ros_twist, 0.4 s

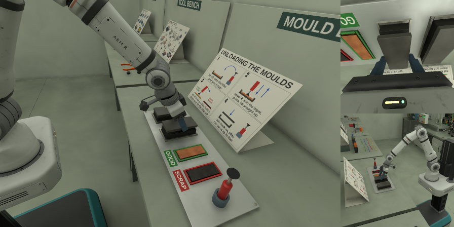R 592 -190 61, 44 -9 -89, 21 98 0, 59. Base. Camera 256 -567 452, 49 65 -58, 83 -54 9

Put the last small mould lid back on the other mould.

twist: {linear: {x: 0.000, y: 0.001, z: -0.026}, angular: {x: 0.00, y: 0.00, z: 0.00}}
gripper: {position: 0.049}
cmd_vel: {linear: {x: 0.000, y: 0.000}, angular: {z: 0.000}}
